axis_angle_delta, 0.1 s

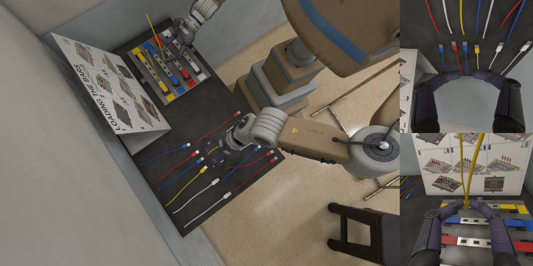R 544 -181 119, 87 29 -40, 26 -96 -12, 7, tips 0 -12 145, 0 12 146. L 554 238 108, 51 -2 -86, -17 98 -13, 19, tips 0 18 131, 0 -17 130. Base. Camera 629 321 860, -11 -22 -97, -91 42 0

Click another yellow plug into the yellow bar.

right position: 2.9 -1.4 -2.4; rotation: -0.84 -0.09 -0.54 8.3; gripper: 0.0; thumb: 0.0 2.3 -1.3; index: 0.0 -3.6 -2.2
left position: 1.9 2.0 -3.5; rotation: 0.61 -0.10 0.79 10.8; gripper: 1.9; thumb: 0.0 0.0 0.0; index: 0.0 0.0 0.0
base: 0.0 0.0 0.0
